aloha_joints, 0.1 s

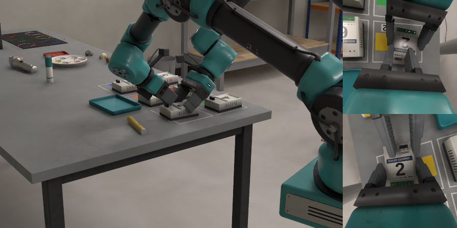R joints 0 51 95 57 28 60, 652 -98 38, 28 68 -68, 92 -39 -1, 70. L joints -14 66 65 32 64 66, 682 -64 60, -29 -68 -67, -92 39 0, 28. Camera -308 1214 563, 57 -75 -33, -79 -61 0
[-0.251, 1.152, 1.143, 0.551, 1.117, 1.160, 0.30, -0.004, 0.886, 1.664, 1.000, 0.495, 1.049, 0.74]

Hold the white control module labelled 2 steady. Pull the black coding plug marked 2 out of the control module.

[-0.248, 1.160, 1.140, 0.551, 1.114, 1.155, 0.01, -0.003, 0.888, 1.663, 1.002, 0.495, 1.045, 0.64]
